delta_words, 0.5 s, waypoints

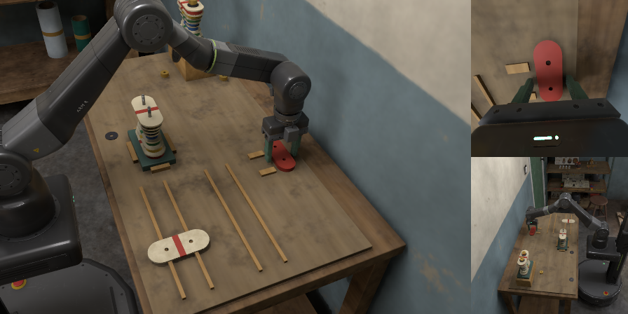R 154 793 903, 0 100 0, 93 0 38, 67. Camera 823, 3 67 74, 100 -4 0

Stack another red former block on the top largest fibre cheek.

R left 1 down 2 close 31
